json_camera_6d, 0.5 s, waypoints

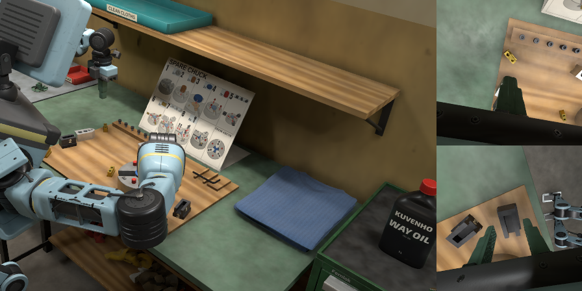R -169 181 1306, -11 86 49, -75 25 -61, 45. L -422 -185 1687, -11 86 50, 77 39 -50, 0. Base. Camera 893, 11 -86 -50
{"right": {"position": [-0.169, 0.181, 1.306], "rotation": [0.649, 0.439, -0.621, -0.752, 0.252, -0.609], "gripper": 0.045}, "left": {"position": [-0.422, -0.185, 1.687], "rotation": [0.631, -0.329, 0.703, 0.768, 0.395, -0.505], "gripper": 0.000}, "base": [0.000, 0.000, 0.000]}

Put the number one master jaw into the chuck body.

{"right": {"position": [-0.171, 0.195, 1.314], "rotation": [0.650, 0.439, -0.621, -0.752, 0.254, -0.608], "gripper": 0.045}, "left": {"position": [-0.422, -0.185, 1.687], "rotation": [0.631, -0.329, 0.703, 0.768, 0.394, -0.505], "gripper": 0.000}, "base": [0.000, 0.000, 0.000]}
